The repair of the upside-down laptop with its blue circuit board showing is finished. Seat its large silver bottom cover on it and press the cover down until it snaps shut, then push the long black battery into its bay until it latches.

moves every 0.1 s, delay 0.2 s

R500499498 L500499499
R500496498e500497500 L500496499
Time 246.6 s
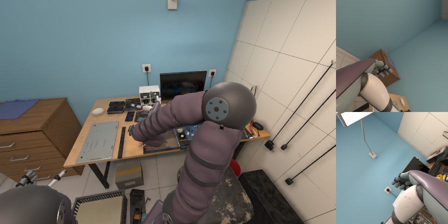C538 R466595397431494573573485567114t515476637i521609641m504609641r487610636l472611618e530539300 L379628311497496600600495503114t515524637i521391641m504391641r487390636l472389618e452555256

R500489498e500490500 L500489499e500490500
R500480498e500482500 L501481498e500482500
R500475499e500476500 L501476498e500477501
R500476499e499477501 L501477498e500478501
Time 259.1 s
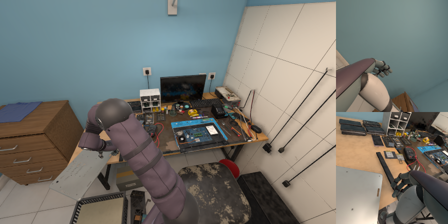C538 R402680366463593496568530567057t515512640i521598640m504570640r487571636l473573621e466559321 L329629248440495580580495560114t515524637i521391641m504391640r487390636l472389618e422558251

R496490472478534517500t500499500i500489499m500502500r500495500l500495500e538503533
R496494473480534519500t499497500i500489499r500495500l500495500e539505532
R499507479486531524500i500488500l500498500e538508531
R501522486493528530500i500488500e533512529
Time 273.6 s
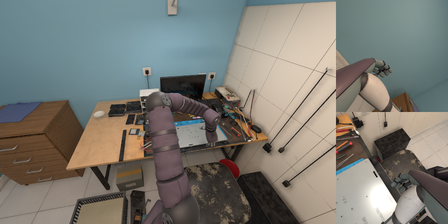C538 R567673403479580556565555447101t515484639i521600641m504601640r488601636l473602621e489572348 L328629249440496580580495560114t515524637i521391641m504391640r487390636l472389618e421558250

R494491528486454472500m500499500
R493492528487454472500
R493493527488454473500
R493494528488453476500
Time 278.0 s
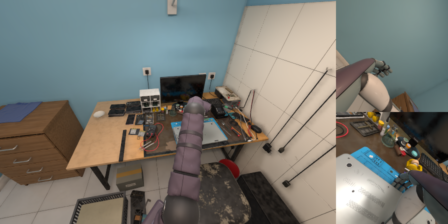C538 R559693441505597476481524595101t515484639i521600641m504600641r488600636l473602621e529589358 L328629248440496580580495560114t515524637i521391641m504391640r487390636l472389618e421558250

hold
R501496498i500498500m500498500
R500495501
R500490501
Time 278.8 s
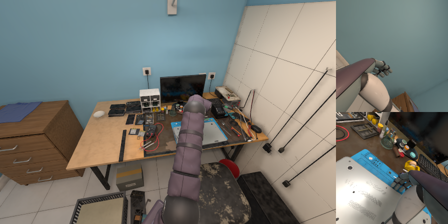C538 R559687439505597476481524595099t515484639i521599641m504599641r488600636l473602621e529584355 L328629248440496580580495560114t515524637i521391641m504391640r487390636l472389618e421558250

R509495454
R508498459
R505499472
hold
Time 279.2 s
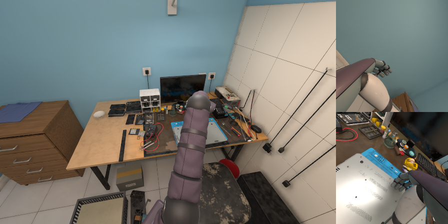C538 R562683425505597477481524595100t515484639i521599641m504600641r488600636l473602621e531572348 L328629248440496580580495560114t515524637i521391641m504391640r487390636l472389618e421558250

hold
hold
hold
hold
hold
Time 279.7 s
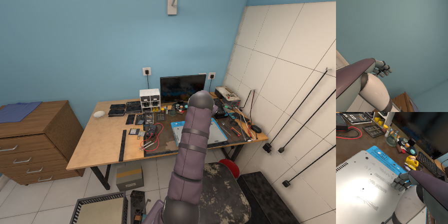C538 R562683422505597476481524595100t515484639i521600641m504600641r488600636l473602621e531571347 L328629248440496580580495560114t515524637i521391641m504391640r487390636l472389618e421558250

hold
R501499499
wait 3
R501503494
R502507489
R503510486500501500500
R503510485
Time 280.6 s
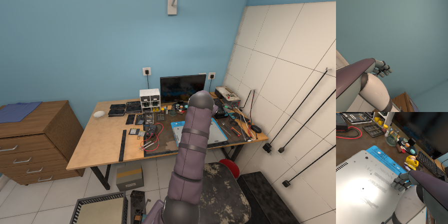C538 R563684422505597476481524595100t515484639i521600641m504600641r488600636l473602621e531571347 L328629248440496580580495560114t515524637i521391641m504391640r487390636l472389618e421558250

R502510489
R501509494
R500507497
R500506498
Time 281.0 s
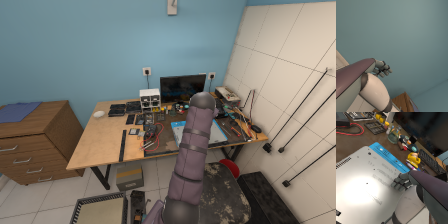C538 R563688417505597476482524595100t515484639i521600641m504600641r488600636l473602621e533571346 L328629248440496580580495560114t515524637i521391641m504391640r487390636l472389618e421558250

hold
hold
hold
R498505497
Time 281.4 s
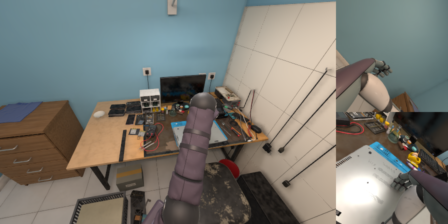C538 R564689418505597478482523596099t515484639i521598640m504598640r488600636l473602621e533571346 L328629249440496580580495560114t515524637i521391641m504391640r487390636l472389618e421558251

R496505497m500502500
R494505496i500503500
R492505496m500503500 L500499499
R491505495i501504501
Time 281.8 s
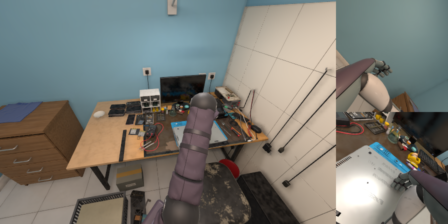C538 R563689418505598478482522596098t515484639i521598640m504598640r488600636l473602621e533571346 L328629249440496580580495560114t515524637i521391641m504391640r487390636l472389618e421558251

R491505496i502504501
R492505496i503504501m501502501
hold
Ri504504500
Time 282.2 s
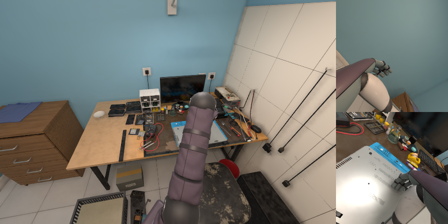C538 R562689417505598479483522596100t515484639i518598641m504600640r488600636l473602621e532570346 L328629249440496580580495560114t515524637i521391641m504391640r487390636l472389618e421558251

Ri505504500
Ri505504500m501500500
Ri504504500
R495505497
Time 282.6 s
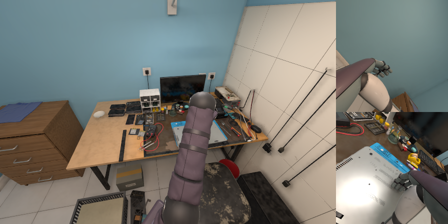C538 R562689417505598479483522596100t515484639i521599641m504600641r488600636l473602621e532569346 L328629249440496580580495560114t515524637i521391641m504391640r487390636l472389618e421558251

R494505496
R493505496
R492505496m500499500
hold
hold
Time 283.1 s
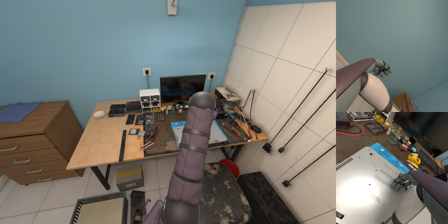C538 R561689417505598479483522596100t515484639i521600641m505600640r488600636l473602621e532569346 L328629249440496580580495560114t515524637i521391641m504391640r487390636l472389618e421558251

hold
hold
R499507497i503503500
R501508497
R501510497
